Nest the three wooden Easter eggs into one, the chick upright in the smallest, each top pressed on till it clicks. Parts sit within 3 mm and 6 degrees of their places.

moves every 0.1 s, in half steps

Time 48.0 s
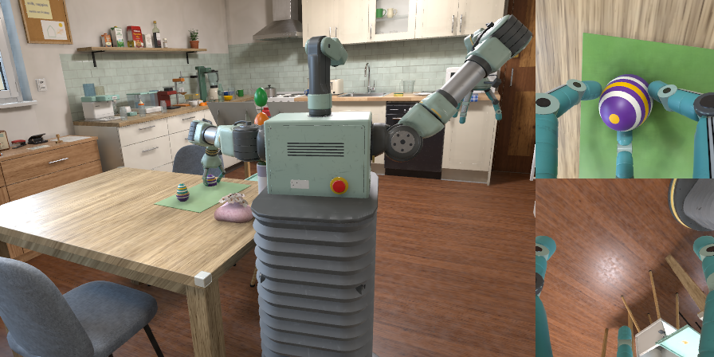C516 R668550574500600500404500528142t500418647i571541647m429541647e649491506 L420630692484594529598513512054t500535646i530483646m470482647e430558606

L502498497t500501500i496502500m499500500
Lt500498500i497501499m504503499
Lt500493498i493504497m510506497
Lt500489497i487507495m515509495
Lt500489497i486508495m515509495
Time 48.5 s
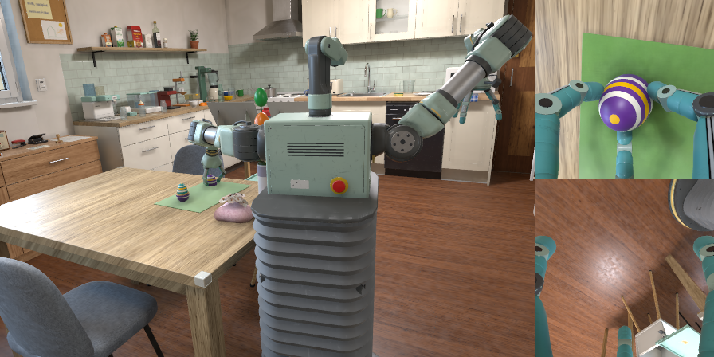C516 R668550574500600500404500528142t500418647i571541647m429541647e649491506 L420630692484594529598513512051t500534646i528484646m471483647e430558606

L499494497
L499486494
L497472491
L489454473
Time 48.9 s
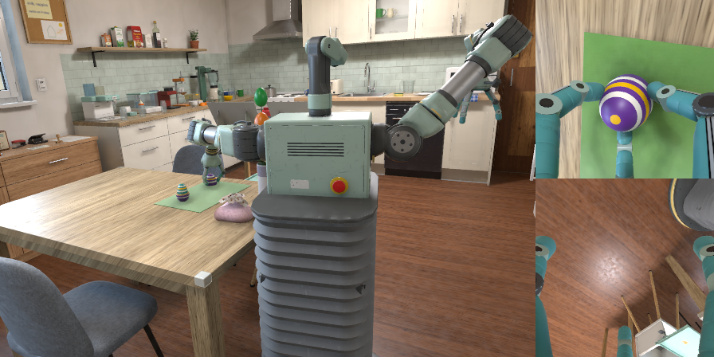C516 R668550574500600500404500528142t500418647i571541647m429541647e649491506 L420628692484594529598513512050t500534646i527484646m471483646e429556605

L481440452
L470438425
L464442409
L458452399
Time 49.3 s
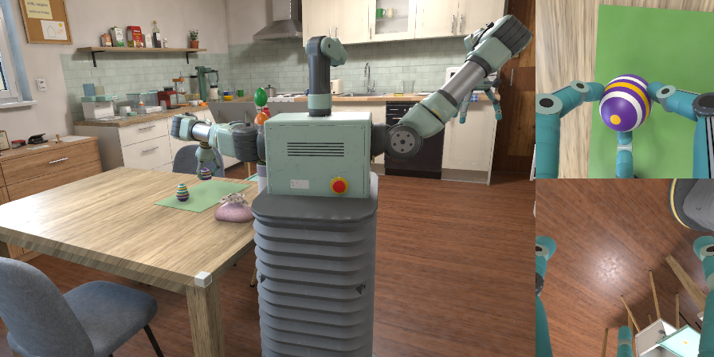C516 R668550574500600500404500528142t500418647i571541647m429541647e649490506 L415617680483594530598514512050t500534646i527484646m471483646e414549593

L458458396
L456462395
L456462395
L456464395
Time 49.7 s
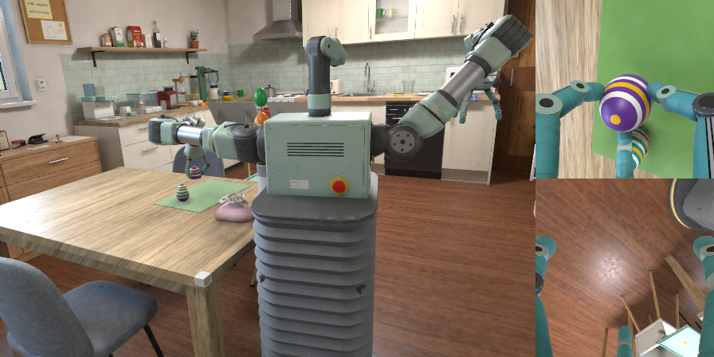C516 R668550574500600500404500528142t500418647i571541647m429541647e649491506 L406610661484594530598513512050t500534646i527484646m471483646e400550574

L458468396
L461478406
L466488420
L477502444
